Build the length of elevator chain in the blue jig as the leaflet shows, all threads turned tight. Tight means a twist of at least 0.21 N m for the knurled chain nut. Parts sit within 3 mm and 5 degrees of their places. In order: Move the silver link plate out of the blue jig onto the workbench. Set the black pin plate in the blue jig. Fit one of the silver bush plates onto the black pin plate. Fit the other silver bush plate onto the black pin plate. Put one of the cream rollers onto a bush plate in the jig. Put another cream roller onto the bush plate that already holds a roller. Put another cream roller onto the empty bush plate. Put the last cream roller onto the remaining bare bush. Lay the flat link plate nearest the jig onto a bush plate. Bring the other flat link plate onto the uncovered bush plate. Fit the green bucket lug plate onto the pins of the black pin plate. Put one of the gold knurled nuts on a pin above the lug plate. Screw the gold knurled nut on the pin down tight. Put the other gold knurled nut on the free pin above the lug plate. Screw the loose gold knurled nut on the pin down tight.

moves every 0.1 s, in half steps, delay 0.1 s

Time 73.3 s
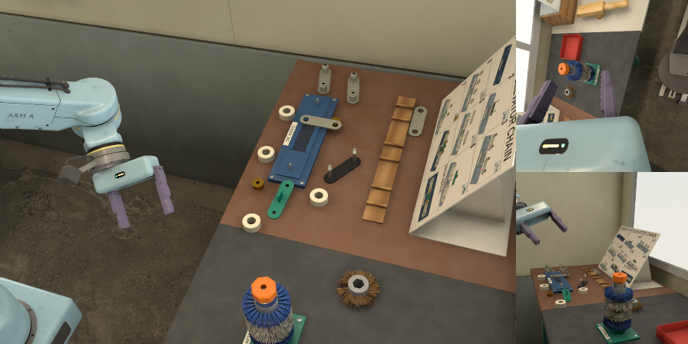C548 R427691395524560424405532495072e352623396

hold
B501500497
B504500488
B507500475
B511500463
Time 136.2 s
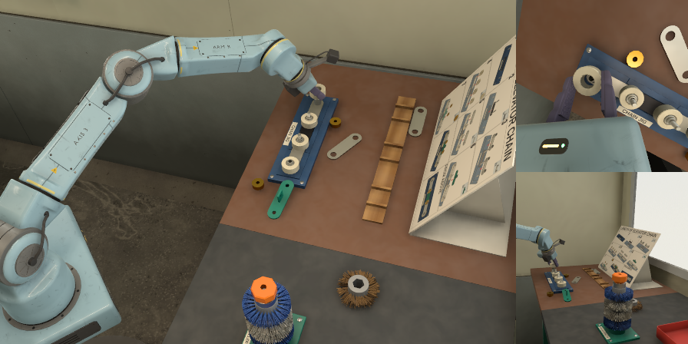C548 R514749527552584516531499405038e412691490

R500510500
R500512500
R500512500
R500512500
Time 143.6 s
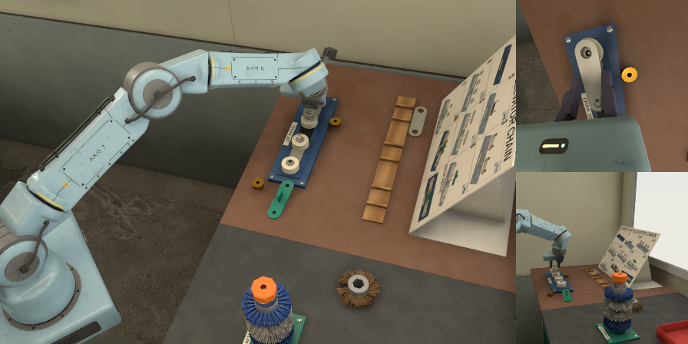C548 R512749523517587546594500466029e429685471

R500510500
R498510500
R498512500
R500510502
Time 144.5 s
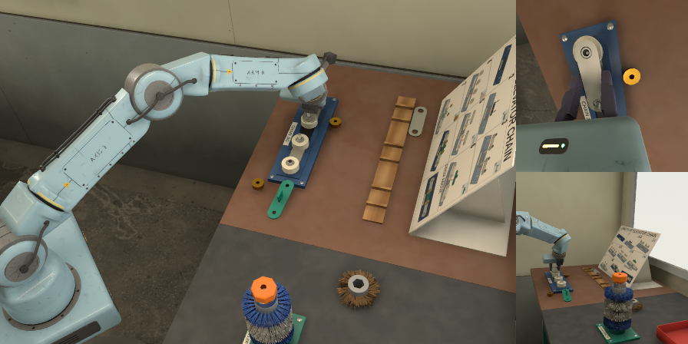C548 R512753523517587546594500465031e429686472

R500502500500500500540
R500500500500500500531
hold
hold
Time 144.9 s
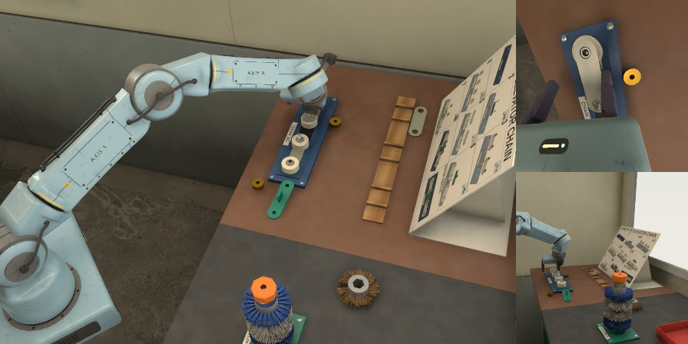C548 R512753523517587546594500465072e429686472

R500498500
R502492500
R506486497
R519476488501508494500
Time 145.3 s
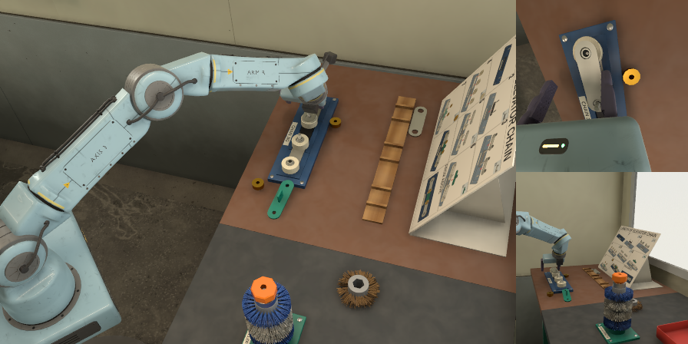C548 R512752523517587546594500466072e430686472

R537468478503518488500
R560470462508530479500
R584478447509540471500
R591486442509542469500
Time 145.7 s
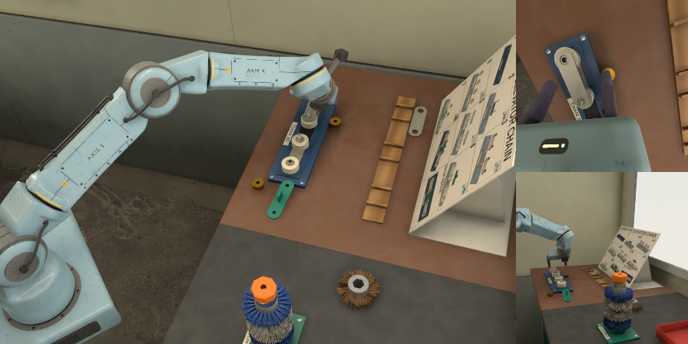C548 R525746515539581544584489446072e429683470

R591488442509544469500
R591488438508544467500
R589488437508544465500
R589494437508544467500
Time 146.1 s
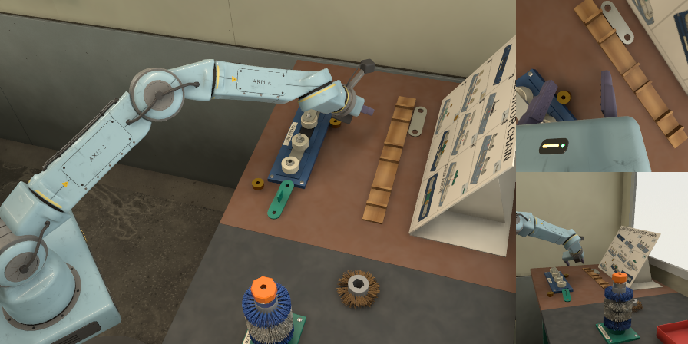C548 R542743503566568533562478424072e431687471

R589498437508544467500
R574506448507538471500
R555514460504528478500
R548520465502524480500
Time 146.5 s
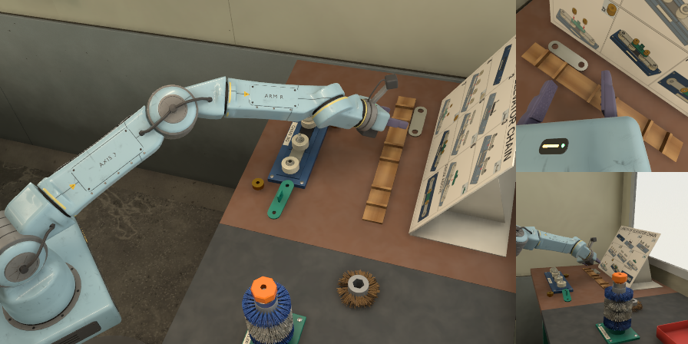C548 R559743491586550513531472409072e435701472

R541528470500522484500
R532534479500516486500
R519532488499510492500
hold
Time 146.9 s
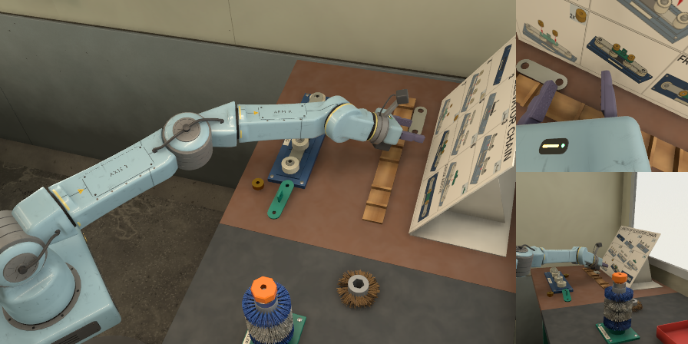C548 R568750484591541500514469406072e440720470

R500502502
hold
hold
R502502500
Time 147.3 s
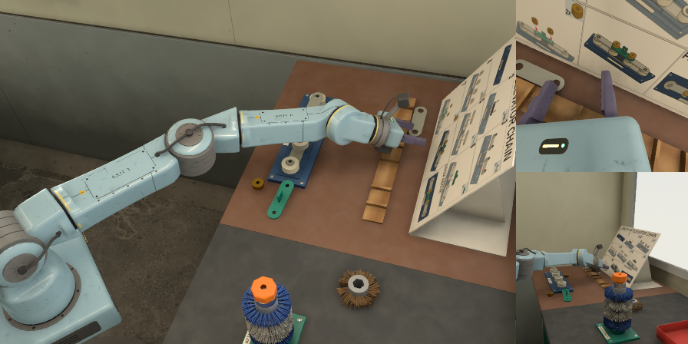C548 R568751484592540500513469406072e441723468

R506506503500500498500
R506510503
R506510505
R508506505
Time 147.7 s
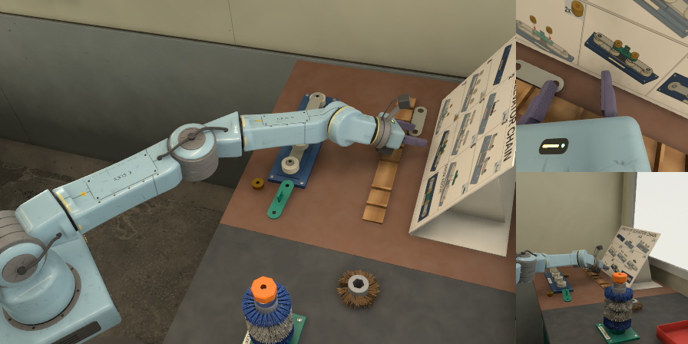C548 R569752485592539499513469406072e443726466

R506510503
R502512500
R500510502
R500510502
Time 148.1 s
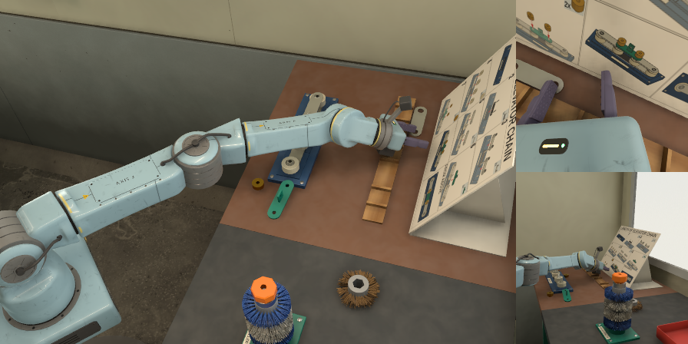C548 R570754485592539499513469406072e444728463

R500508500
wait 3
R500504500
hold
R500504498496502502500
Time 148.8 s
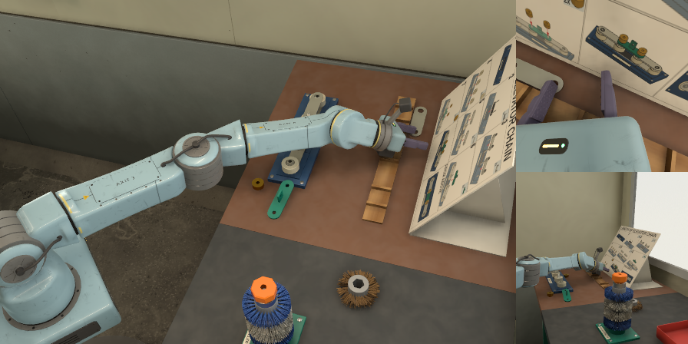C548 R570755486592539500513470406071e444729463

R499504494
R497504490494504503500
R495504487492506503500
R494504483491508505500
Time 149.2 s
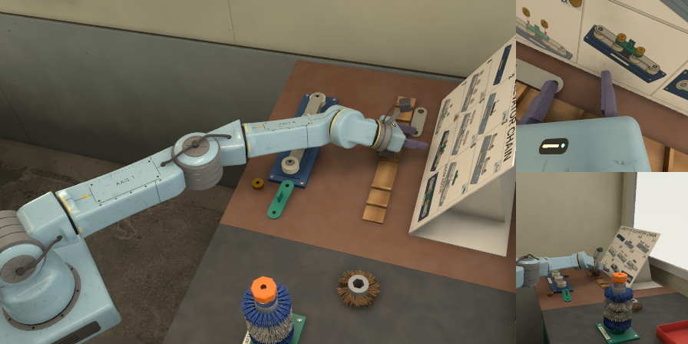C548 R569755485592540497511468406071e444729463

R492506479491508507500
R494508477491508509500
R495508473493508513500
R497510470494508515500
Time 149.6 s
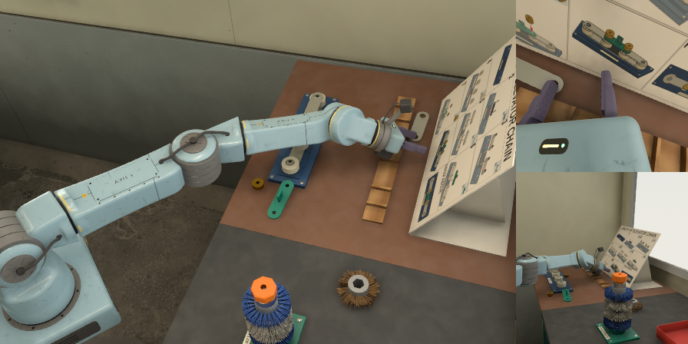C548 R568755480589544490507465407070e444727464

R497510472496506516500
R498510480497504512500
hold
hold
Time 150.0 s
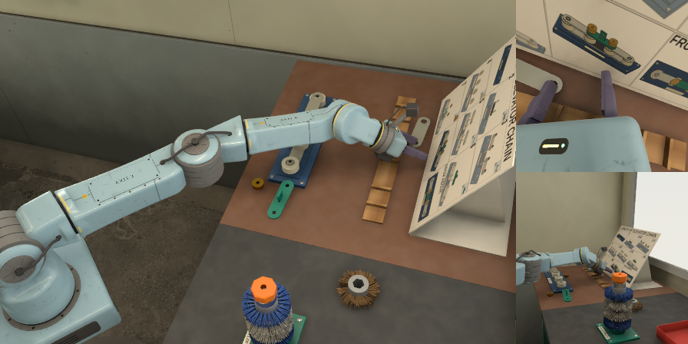C548 R567755477585551487507466406072e445725461

hold
R499508490
R500506484494502503500
R500506480
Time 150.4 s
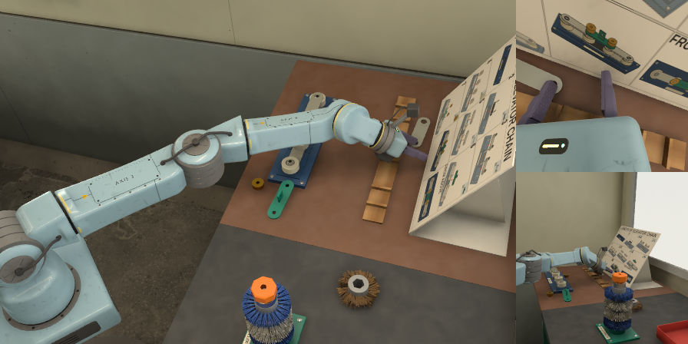C548 R567755476585552487507466406072e445725462

R501506476495504506500
R499508474497504510500
R498508468497504512500
R494508465499506512500
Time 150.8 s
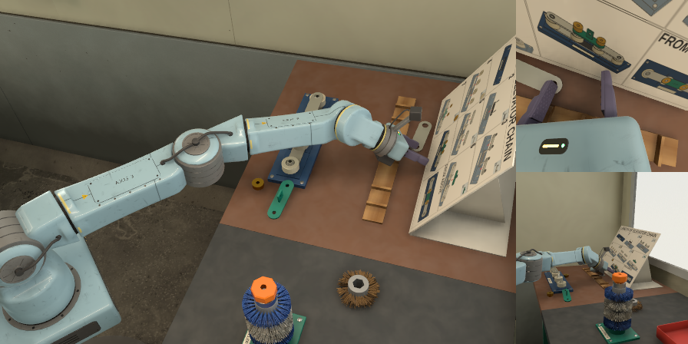C548 R567755471582556485506466406072e446723460

R492510465500506514500
R488510462500506516500
R484510458502506518500
R481510456502504516500
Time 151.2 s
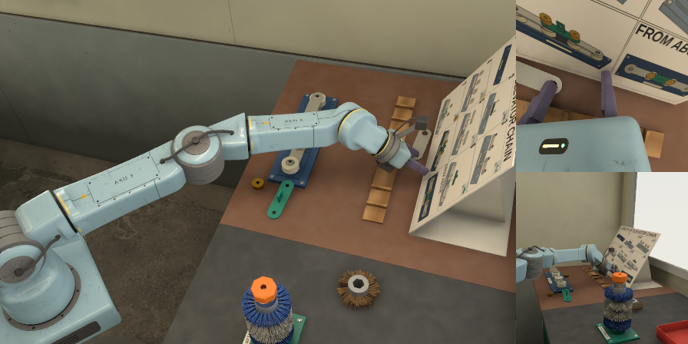C548 R565755465575564484505469405072e446719460

R479508449500502514500
R479506449499502512500
R480508447499500508500
R480508445499500506500
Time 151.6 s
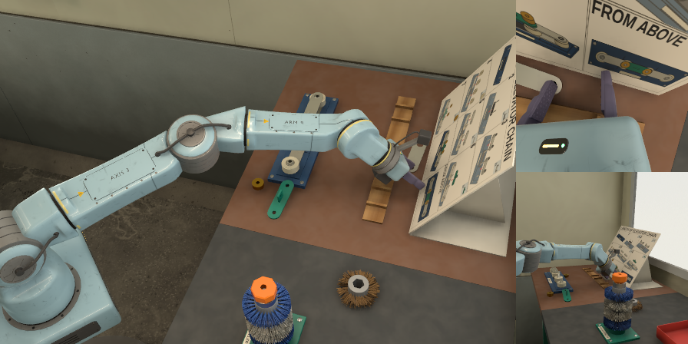C548 R562756456569570484506472404072e445714462

R480506445
R482506444498500504500
R480506443
R480506445498500504500
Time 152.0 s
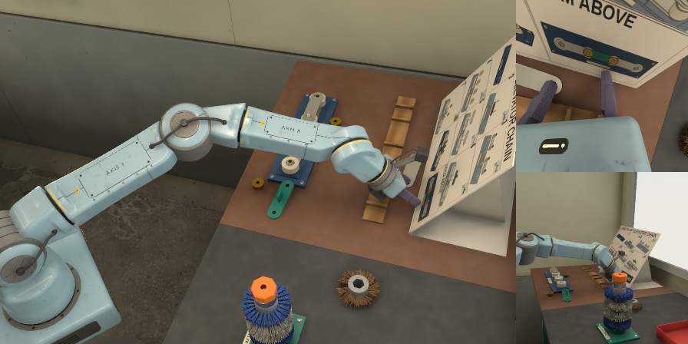C548 R557756443568572485507473404072e442705463

R480506445
R482506446498500504500
R482506444
R482506444
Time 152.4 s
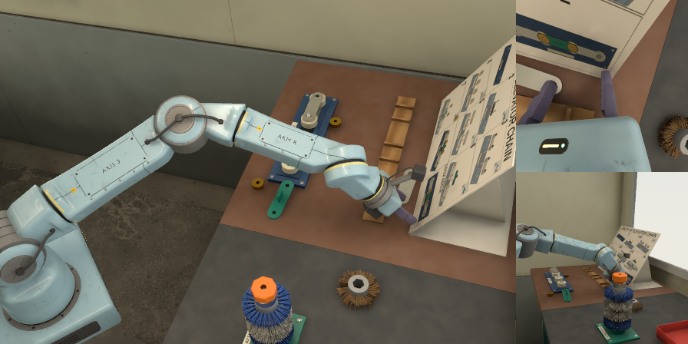C548 R553756433566573486508474404072e442698461

R480506443
R482506446496498504500
R482504446
R482506444498500504500
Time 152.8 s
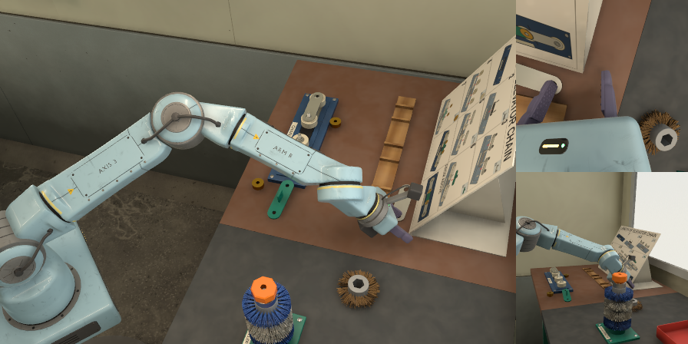C548 R549756422566574486509474404072e443692456

R482506448498500504500
R483504450498498504500
R485506454498496504500
R486506458498494504500
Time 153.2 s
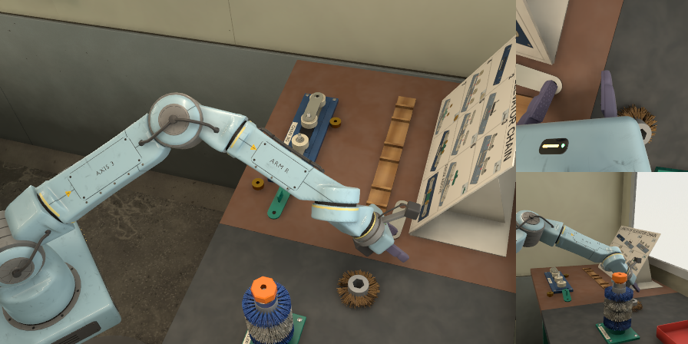C548 R545756411565575487510474404072e444687450

R488506462498494504500
R489504469496496504500
R491504471
R492506479498498502500
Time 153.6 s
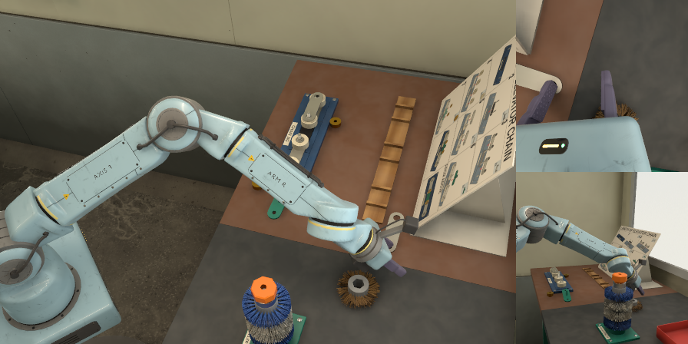C548 R543756404564576489514474404072e444685446

R496506483498498502500
R497504490
hold
hold
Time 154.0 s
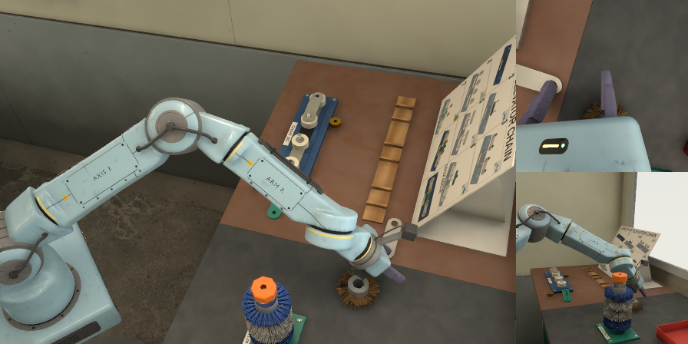C548 R542756402563577489515474405072e445684444

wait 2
R500496500
R500490500498496502500
R503478510500486504500
R504470521503474506500
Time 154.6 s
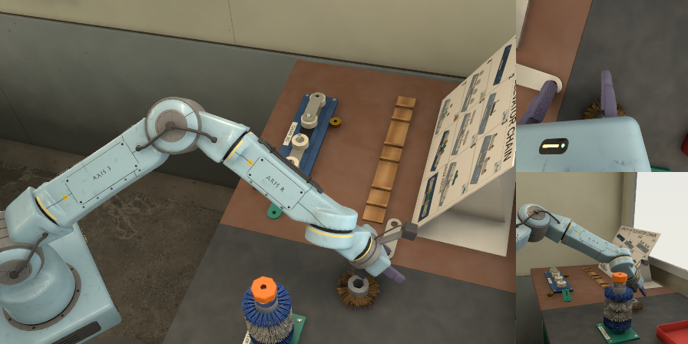C548 R542755402563577491518474405072e444682443

R506476533507460511500
R508488539507452513500
R507500543506448515500
R505506545506446517500
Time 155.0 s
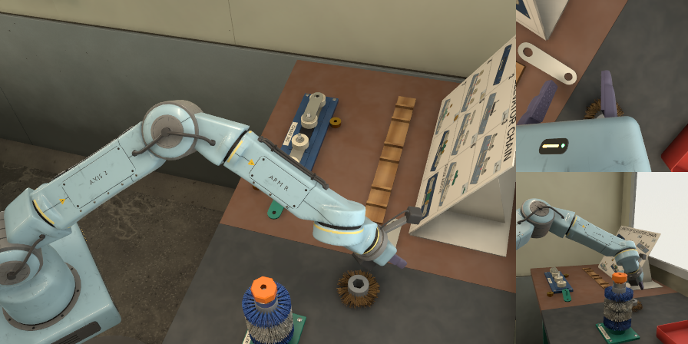C548 R543751408558581509543479412072e445680437

R505510543508446517500
R506512541508446515500
R504514541506448515500
R504514537504452515500
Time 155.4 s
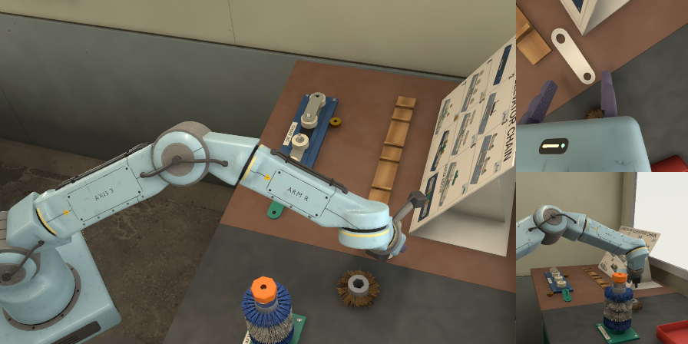C548 R544752417539586533576491436072e450685426

R503514530505460513500
R502518520503470510500
R501512512502482504500
hold
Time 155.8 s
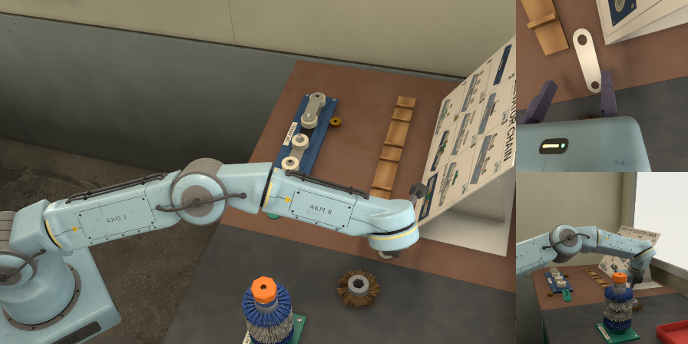C548 R545756424518588544592500462072e456699416

R500498502
hold
R500502502500500500467
R501514506
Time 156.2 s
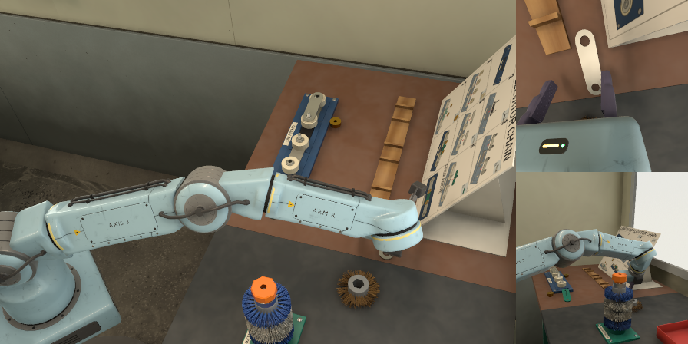C548 R545756424517588545593500464072e456701415

R503528512
R502532514
R501526512
R501514506
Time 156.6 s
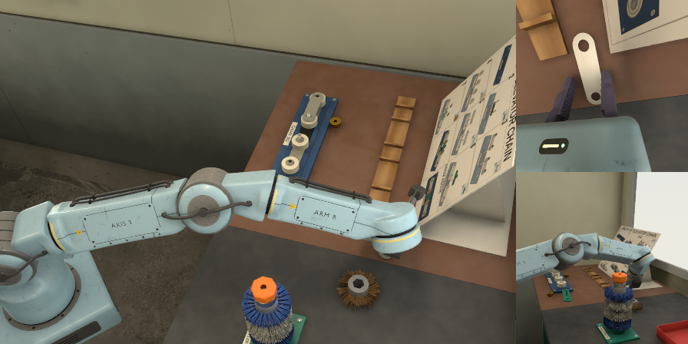C548 R545761427517588545593500464039e457704416

hold
hold
R500504502
R500504502500502500500
hold
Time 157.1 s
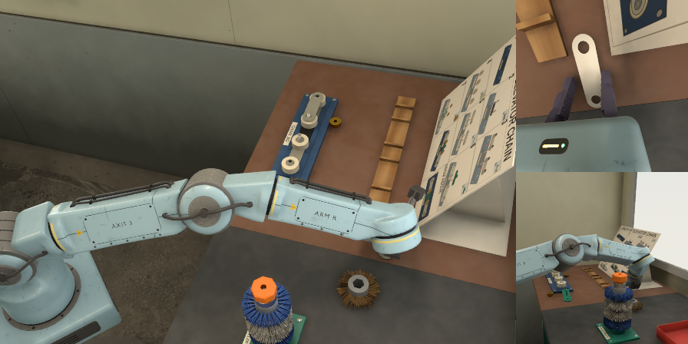C548 R545762427517588545593501464038e457704417

R502502502500500500500
hold
hold
R500502500500500500461
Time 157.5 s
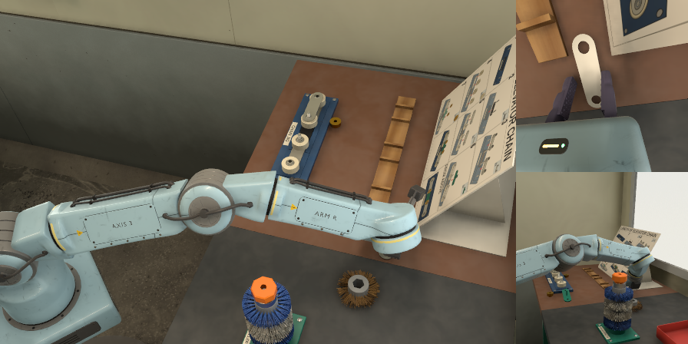C548 R545762427517588545593501464039e457705417

hold
R502502500
hold
R500498502
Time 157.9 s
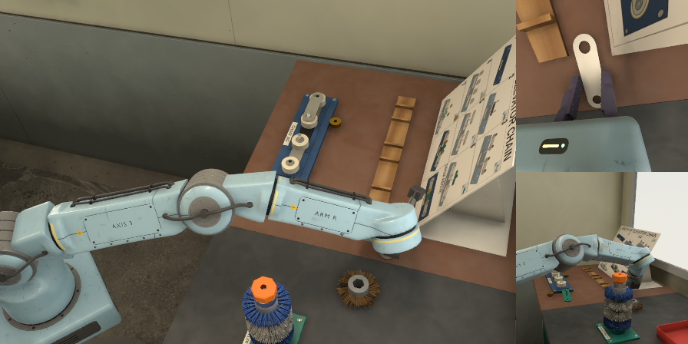C548 R545762427516588545593501464029e457705416

R495478506
R491454513
R477432530
R461428548
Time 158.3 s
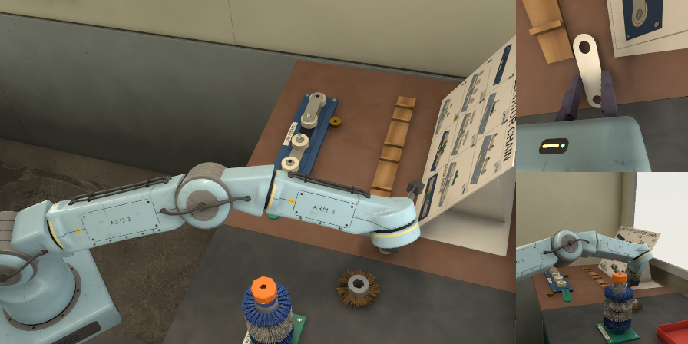C548 R544757429517588545593501464029e456700418

R446440569
R437466578
R432486585
R431496583500498500500
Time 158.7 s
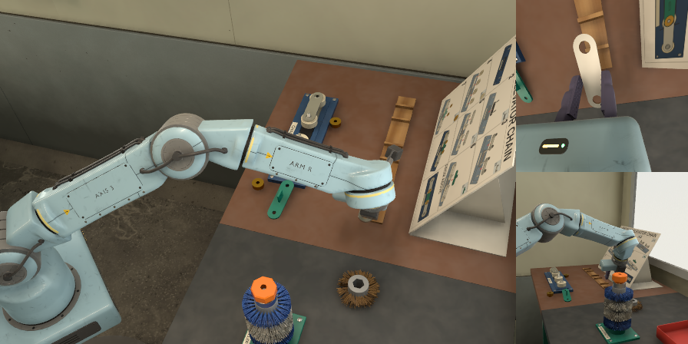C548 R534746442517588545593501464029e447681433

R431500583
R430500585
R430498587
R430498585
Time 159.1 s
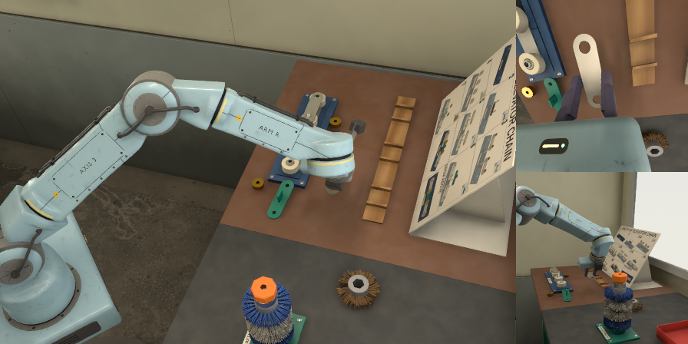C548 R519745461517587546594501465029e435669448

R430500585
R435502581
R446506569500498502500e457488542
R461506548
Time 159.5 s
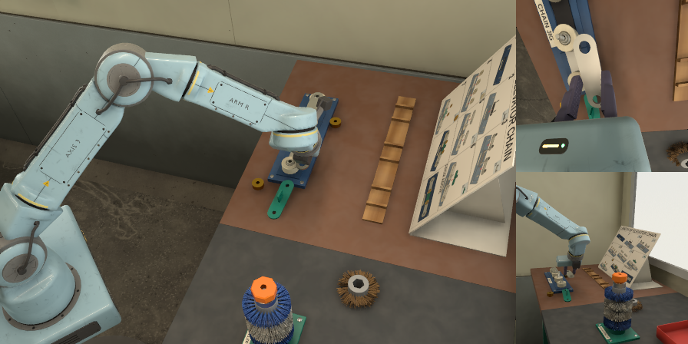C548 R504745480517588545594500465029e423662459

R479506524
hold
hold
hold
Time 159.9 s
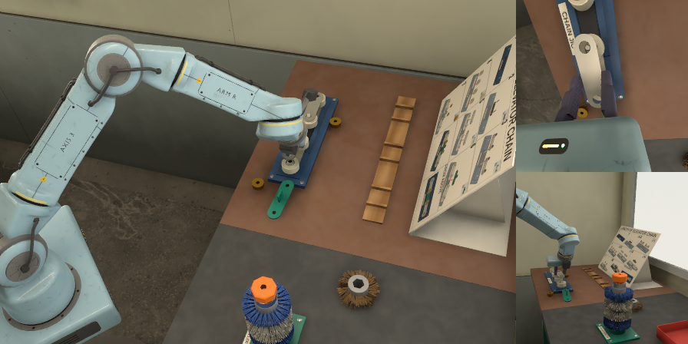C548 R498746486516588545594501465029e419662463

hold
R500502500
R500506500
R500510500500500498500
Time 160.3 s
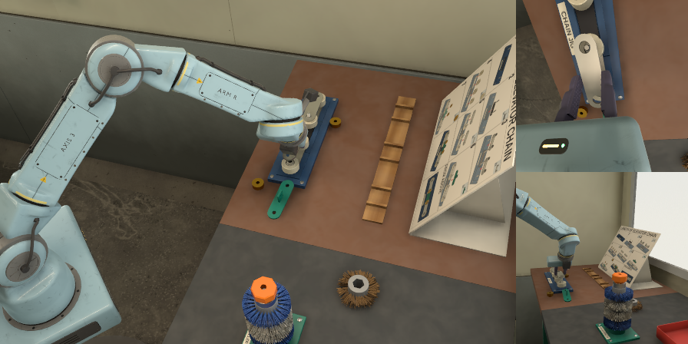C548 R498747486516588545594501465029e419662463

R502512500
R500512500
R500510500
R500510500
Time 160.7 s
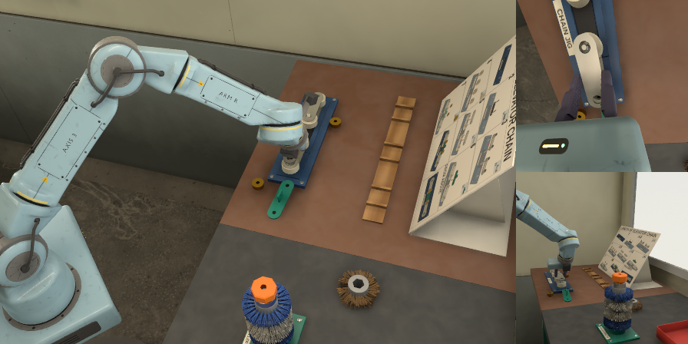C548 R499750486517587545594500465029e419663464

R500510500
R500512500
R500512500
R500512500
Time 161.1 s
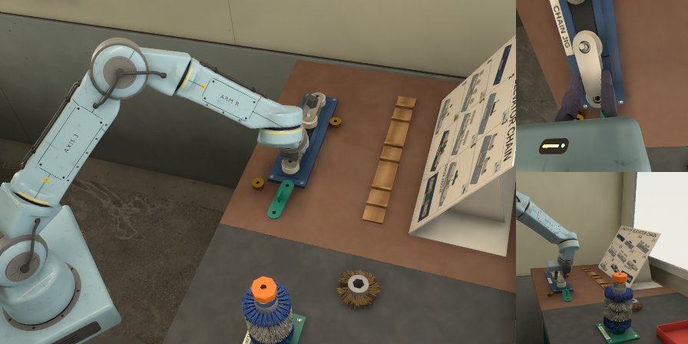C548 R499752486517588545594500465029e420664464

hold
hold
R500500500500500500500
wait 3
R500500500500500500510
R500500500500500500508
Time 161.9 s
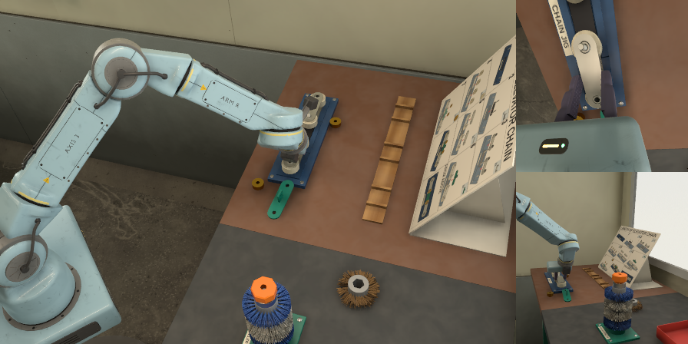C548 R499752486517587546594500465029e420664464

hold
hold
hold
R502494500
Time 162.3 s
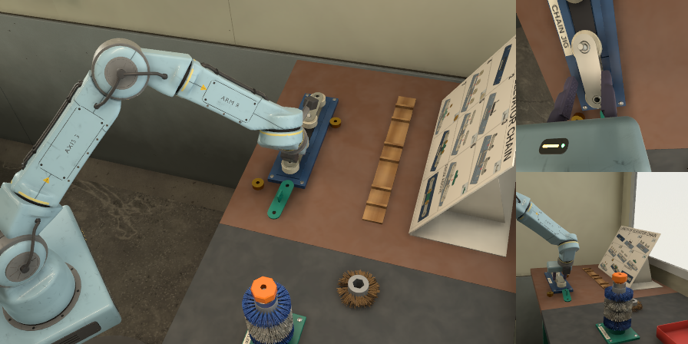C548 R499752486517587546594500465037e420664464

R501488492
R493476475500502500500
R479472451500504500500
R468478428502506502500
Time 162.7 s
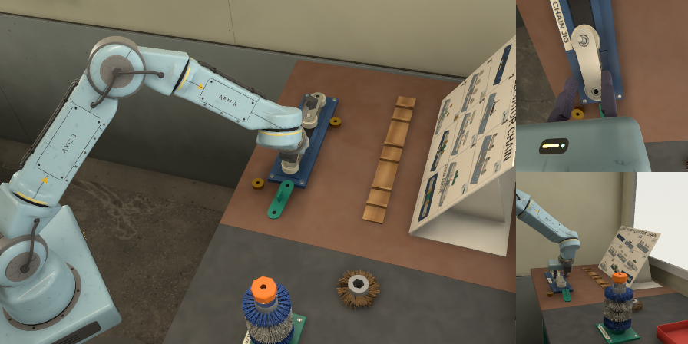C548 R497748481517587546593500464037e418660461

R462490409502508502500
R462502407502508500500
R463510415502508500500
R473520435
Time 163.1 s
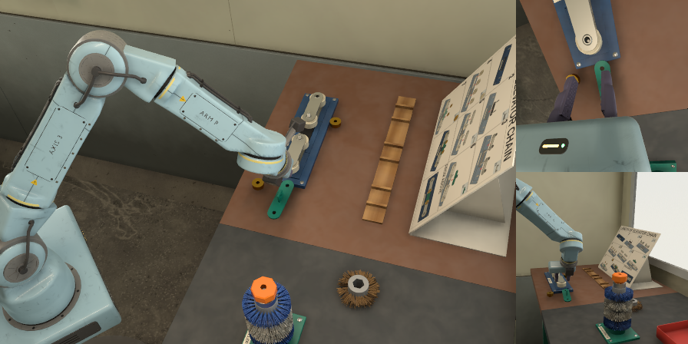C548 R489747464519587546591501459037e416653454

R481524456500504502500
R492514481
R496504496
R500500500
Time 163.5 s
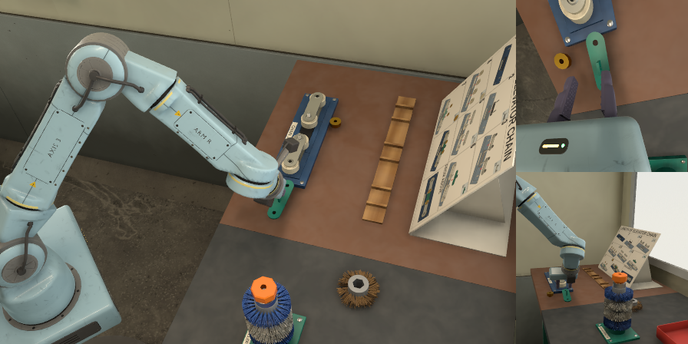C548 R486751456520587546590502457037e417652450

hold
R502506502500500500479
R503518508
R502530514
R502530514
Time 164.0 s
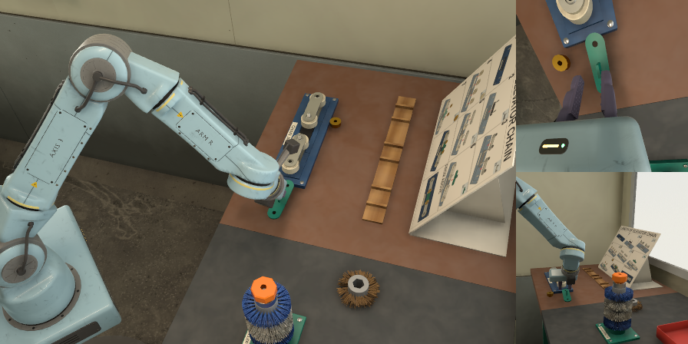C548 R486753457520587546590502457021e418653451

R503524510
R501512506
hold
hold
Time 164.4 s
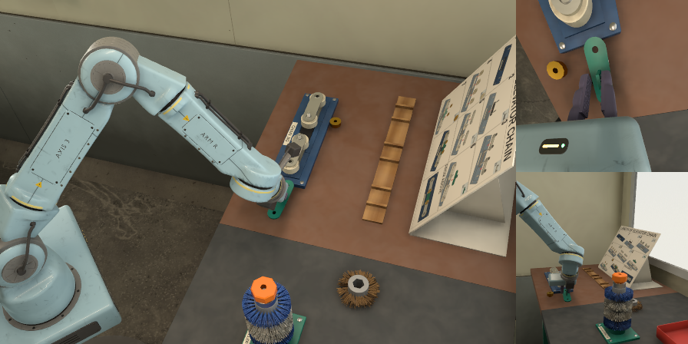C548 R487758459520587546590502457016e420656453

hold
R500500500500500500484
hold
hold
hold
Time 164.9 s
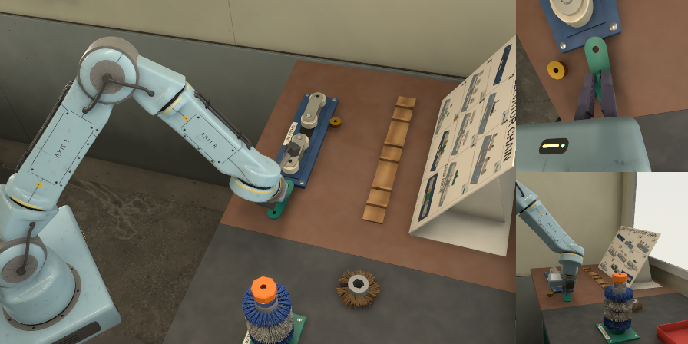C548 R487757459520587546590502457004e420656453

hold
hold
R500494500
R502476500e488490503
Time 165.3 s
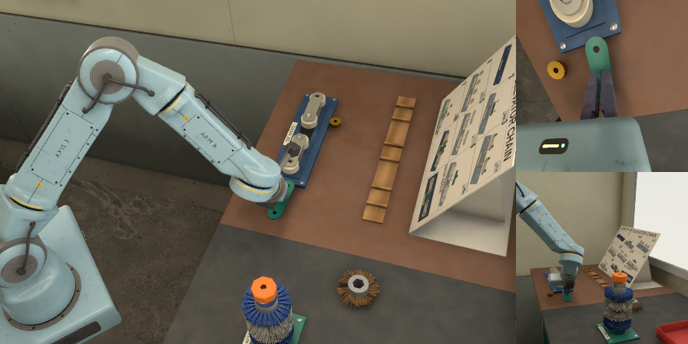C548 R487757459520587546590502457004e420656453

R504454504
R506436521498498500500
R512434538
R519448562496496502500
